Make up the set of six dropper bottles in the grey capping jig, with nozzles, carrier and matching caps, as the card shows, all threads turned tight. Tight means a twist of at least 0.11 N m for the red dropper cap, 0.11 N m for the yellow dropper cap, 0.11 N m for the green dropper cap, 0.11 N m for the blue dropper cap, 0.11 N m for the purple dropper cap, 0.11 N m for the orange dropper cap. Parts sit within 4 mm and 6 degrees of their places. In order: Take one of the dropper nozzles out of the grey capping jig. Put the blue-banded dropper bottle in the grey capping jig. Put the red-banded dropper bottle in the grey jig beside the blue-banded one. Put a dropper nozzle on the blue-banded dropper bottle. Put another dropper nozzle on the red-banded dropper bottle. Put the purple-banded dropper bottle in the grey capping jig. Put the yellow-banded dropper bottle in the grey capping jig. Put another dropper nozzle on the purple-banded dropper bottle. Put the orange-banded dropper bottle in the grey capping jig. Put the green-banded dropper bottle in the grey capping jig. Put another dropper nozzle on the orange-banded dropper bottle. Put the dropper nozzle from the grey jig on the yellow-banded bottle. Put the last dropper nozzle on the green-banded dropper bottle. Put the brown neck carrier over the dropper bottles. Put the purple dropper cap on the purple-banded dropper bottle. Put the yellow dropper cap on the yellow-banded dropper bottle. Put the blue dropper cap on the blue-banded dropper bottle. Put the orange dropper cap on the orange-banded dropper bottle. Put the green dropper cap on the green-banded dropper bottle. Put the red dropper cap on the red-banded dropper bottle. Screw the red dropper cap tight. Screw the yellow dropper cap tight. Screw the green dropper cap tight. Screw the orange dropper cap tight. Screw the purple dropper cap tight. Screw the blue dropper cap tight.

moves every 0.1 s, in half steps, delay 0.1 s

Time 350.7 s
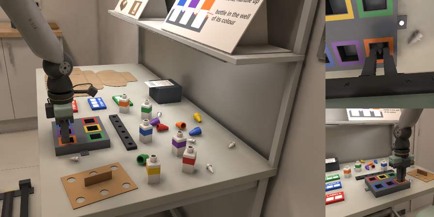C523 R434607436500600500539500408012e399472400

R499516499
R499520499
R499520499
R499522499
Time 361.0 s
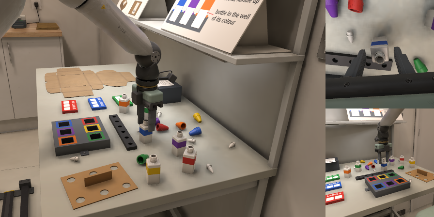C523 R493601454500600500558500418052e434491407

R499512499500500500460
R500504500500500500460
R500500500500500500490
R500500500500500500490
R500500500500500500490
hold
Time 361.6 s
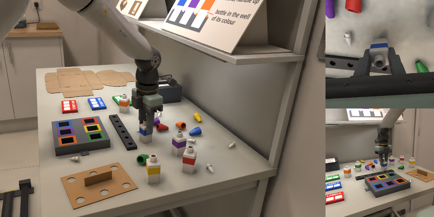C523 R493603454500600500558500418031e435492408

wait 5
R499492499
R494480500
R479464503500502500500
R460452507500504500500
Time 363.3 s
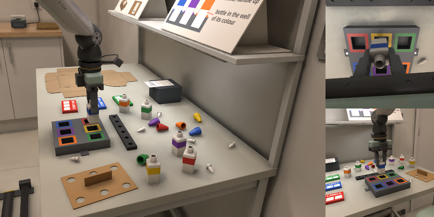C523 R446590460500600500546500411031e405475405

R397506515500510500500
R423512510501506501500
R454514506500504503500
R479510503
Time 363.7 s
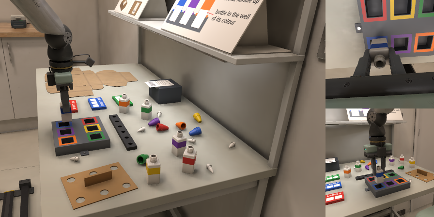C523 R426592463500600500540500408031e395472404

R494506503
hold
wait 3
R500502500
R500508500
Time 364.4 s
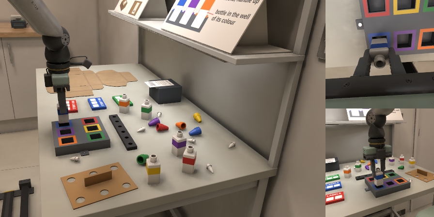C523 R424593464500600500539500408031e395472405

R500512500
R500512500
R499510499
R499510499
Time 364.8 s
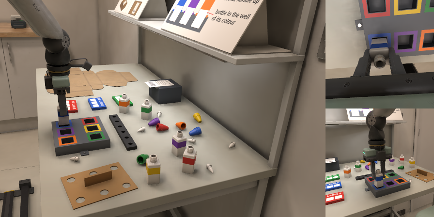C523 R424595464500600500539500408031e396473406

R500512500
R500512500
R500510500
R500510500
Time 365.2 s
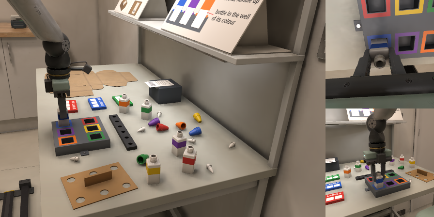C523 R423598464500600500539500408031e398474407

R500512500
R500512500
R500510500
R500510500
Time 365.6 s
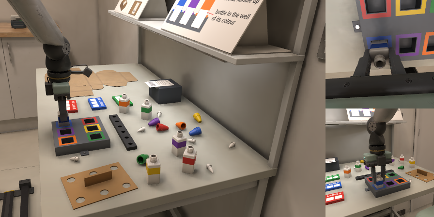C523 R424601464500600500539500408031e399474409

hold
R500502500
hold
hold
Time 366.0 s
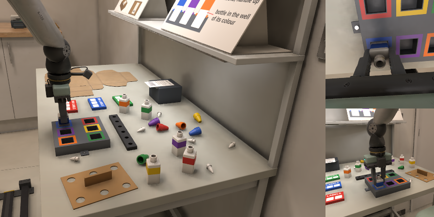C523 R424602463500600500539500408031e400475409

R500500500500500500512
hold
hold
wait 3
R500492500
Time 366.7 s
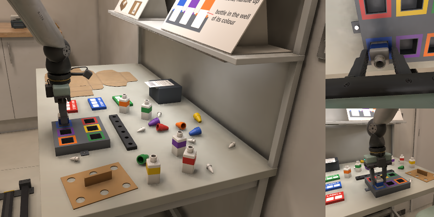C523 R424602463500600500539500408043e400475409

R500480500
R507462496500502500500
R520448492499504499500
R539448481500508497500
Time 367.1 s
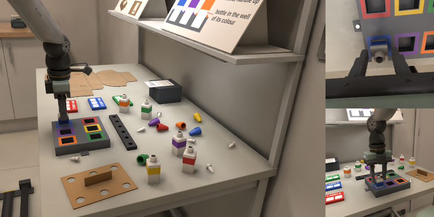C523 R424597463500600500539500408043e397473407

R559456470499512496509
R583472460499516496500
R599488454497520494500
R606496450499520493500
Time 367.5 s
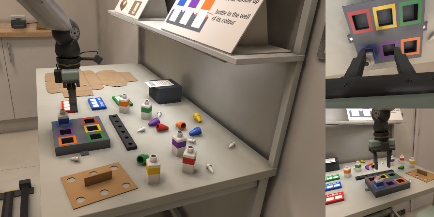C523 R437588457502600499530499405052e394472401

R606500450499520493500
R606502450499522493500
R606500450499522493500
R606500447500520492500
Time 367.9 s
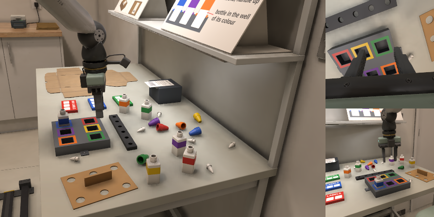C523 R461587446507600498514497401052e402473401

R607500449500520492500
R606500450500522492500
R606500450500522492500e554522494
R606500450500520492500
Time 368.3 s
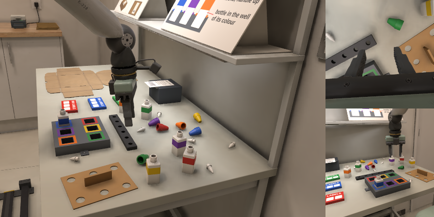C523 R485587434512599496497497400052e413477401

R607500449500520492500
R604502451502520493500
R599504454503518492500
R581510461502516493500
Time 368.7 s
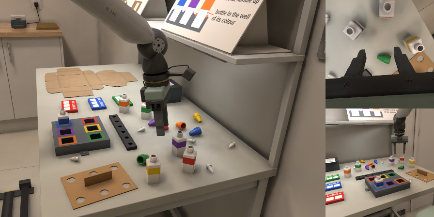C523 R506587424516599495483497401052e426484400

R561514472500512494500
R538514485
R517512492500502497500
R506506497
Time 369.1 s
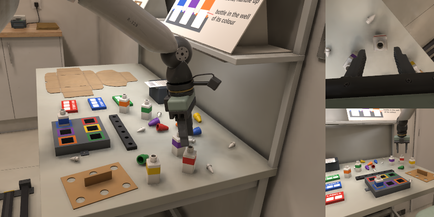C523 R523590416519598494473500404052e435490399

hold
R500500500
hold
hold
R501516499
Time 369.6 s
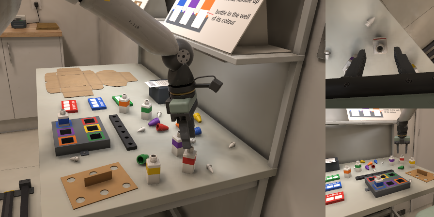C523 R524591416520598494472500404052e435490399

R504532499
R507546499
R507550499
R504542499
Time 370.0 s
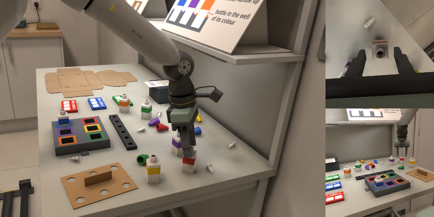C523 R525599416520598494472500404052e438493400

R501524499500500500460
R500510500500500500460
R500502500500500500460
R500500500500500500490
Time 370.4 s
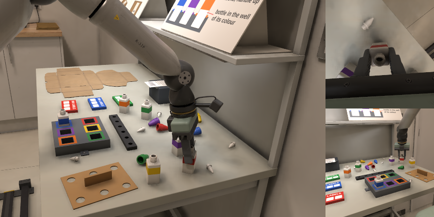C523 R525603415520598494472500404031e441495401

R500500500500500500490
R500500500500500500490
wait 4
R500494500
R497484503
R487468509500498500500
R474456519500494500500
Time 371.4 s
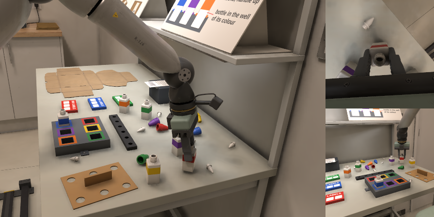C523 R525602415520598494472500404031e440495401

R453454532500488500500
R436460545501484501500
R419472557500482503500
R409486564500478503500
